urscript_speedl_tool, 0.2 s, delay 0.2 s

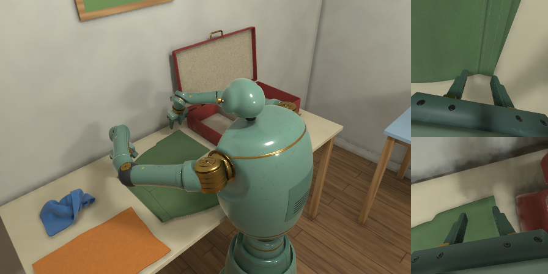R -211 960 1501, -23 93 27, 75 -1 66, 51. L -433 971 1156, -10 99 10, -75 -1 -66, 46. Base. Camera 1037, -2 57 82, 100 4 0

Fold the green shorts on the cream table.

speedl(in_tool([-0.015, 0.009, 0.088, 0.00, 0.03, 0.00]), a=5) # right
rq_move(137) # right
speedl(in_tool([-0.004, 0.004, 0.078, 0.00, 0.00, 0.00]), a=5) # left
rq_move(148) # left
set_base([0.000, 0.000, 0.00])
